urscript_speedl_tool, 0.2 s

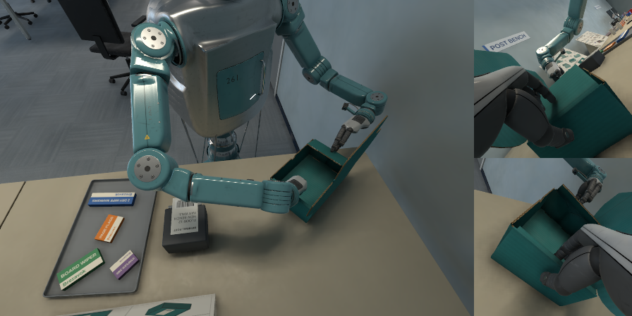R 170 624 335, 9 99 6, 74 -11 67, 0, tips 16 37 123, 17 56 124, 7 45 61. L 349 589 512, -43 79 -45, 54 62 57, 35, tips 15 -13 124, 15 -81 126, 7 -44 74. Base. Camera 1464, 0 78 62, 100 0 0

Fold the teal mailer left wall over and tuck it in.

speedl(in_tool([0.000, 0.000, 0.000, 0.00, 0.00, 0.00]), a=5) # right
rq_move(255) # right
set_thumb([0.000, 0.000, 0.000]) # right
set_index([0.000, 0.000, 0.000]) # right
set_middle([0.000, 0.000, 0.000]) # right
speedl(in_tool([-0.004, -0.041, 0.056, -0.49, -0.01, 0.02]), a=5) # left
rq_move(165) # left
set_thumb([0.000, -0.008, 0.002]) # left
set_index([0.000, 0.009, -0.005]) # left
set_middle([0.000, 0.000, 0.000]) # left
set_base([0.000, 0.000, 0.00])
